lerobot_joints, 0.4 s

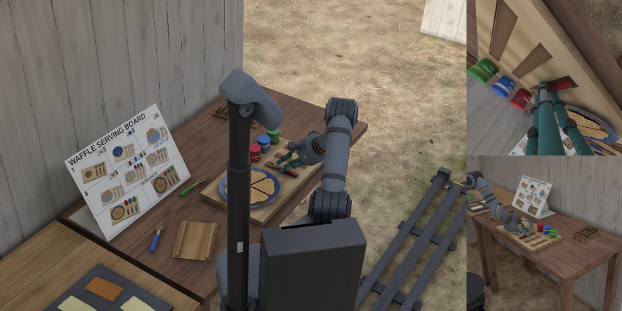R joints 55 -34 51 98 66 45 -54, 660 -132 46, 48 47 -74, -53 -52 -67, 24. Torso joints 739. Base. Camera -1082 364 1468, 78 -14 -61, -17 -98 0
{"j1.pos": 54.9, "j2.pos": -33.7, "j3.pos": 51.5, "j4.pos": 98.2, "j5.pos": 65.8, "j6.pos": 45.3, "j7.pos": -54.5, "grip.pos": 19, "t1.pos": 738.8, "forward.pos": 0.0, "left.pos": 0.0, "turn_left.pos": 0.0}

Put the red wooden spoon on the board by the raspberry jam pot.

{"j1.pos": 55.0, "j2.pos": -33.8, "j3.pos": 51.6, "j4.pos": 98.2, "j5.pos": 66.0, "j6.pos": 45.2, "j7.pos": -54.7, "grip.pos": 11, "t1.pos": 738.8, "forward.pos": 0.1, "left.pos": -0.1, "turn_left.pos": 0.0}
